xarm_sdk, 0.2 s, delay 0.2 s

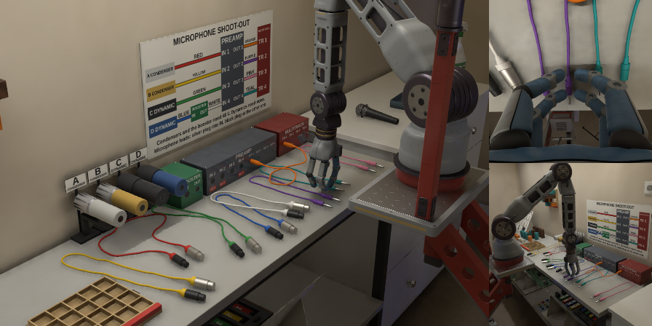R 552 -110 42, 3 -1 -100, 0 -100 1, 12, tips 18 -15 145, 18 14 144, -18 13 145, -18 -13 145. Base. Camera -308 1360 866, 56 -72 -41, -79 -62 0
arm.set_servo_cartesian([551.7, -110.0, 42.1, 179.6, -1.4, 0.3])
arm.set_gripper_position(82)
arm.move_thumb(18.3, -14.5, 145.0)
arm.move_index(18.4, 13.7, 144.5)
arm.move_middle(-18.4, 13.1, 144.5)
arm.move_ring(-18.4, -13.2, 144.7)
base.move(0.0, 0.0, 0.0)

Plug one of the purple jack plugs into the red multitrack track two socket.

arm.set_servo_cartesian([551.3, -108.3, 12.2, 179.3, -2.0, 0.2])
arm.set_gripper_position(110)
arm.move_thumb(18.3, -16.3, 146.8)
arm.move_index(18.4, 16.5, 146.2)
arm.move_middle(-18.4, 17.0, 146.3)
arm.move_ring(-18.4, -17.1, 147.0)
